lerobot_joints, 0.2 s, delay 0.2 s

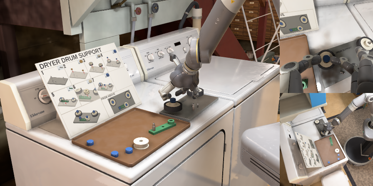R joints -3 25 8 122 43 -7 48, 668 100 82, 61 8 -79, 18 -98 3, 24, tips 0 -26 158, 30 98 175, 0 22 160, -30 98 175. Torso joints 798. Camera -501 694 579, 88 -34 -35, -37 -93 -3
{"j1.pos": -2.9, "j2.pos": 25.0, "j3.pos": 8.0, "j4.pos": 122.2, "j5.pos": 43.1, "j6.pos": -7.5, "j7.pos": 47.7, "grip.pos": 16, "thumb_x.pos": 0.0, "thumb_y.pos": -26.0, "thumb_z.pos": 158.1, "index_x.pos": 30.3, "index_y.pos": 97.6, "index_z.pos": 175.1, "middle_x.pos": 0.0, "middle_y.pos": 21.7, "middle_z.pos": 160.5, "ring_x.pos": -30.3, "ring_y.pos": 97.5, "ring_z.pos": 175.2, "t1.pos": 797.6}

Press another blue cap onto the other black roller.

{"j1.pos": 8.0, "j2.pos": 22.7, "j3.pos": 23.5, "j4.pos": 127.1, "j5.pos": 32.9, "j6.pos": -7.0, "j7.pos": 46.3, "grip.pos": 17, "thumb_x.pos": 0.0, "thumb_y.pos": -25.2, "thumb_z.pos": 158.3, "index_x.pos": 30.3, "index_y.pos": 123.5, "index_z.pos": 157.7, "middle_x.pos": 0.0, "middle_y.pos": 23.7, "middle_z.pos": 160.6, "ring_x.pos": -30.3, "ring_y.pos": 123.4, "ring_z.pos": 158.3, "t1.pos": 797.5}
